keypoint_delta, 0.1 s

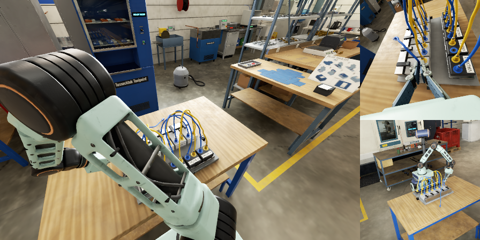R -240 527 385, 49 66 57, 70 9 -70, 5. Base. Head -29 40. Camera 658, 0 64 77, 100 0 0

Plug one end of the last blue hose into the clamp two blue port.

R500505500504500498498499504 B500500500 E501500
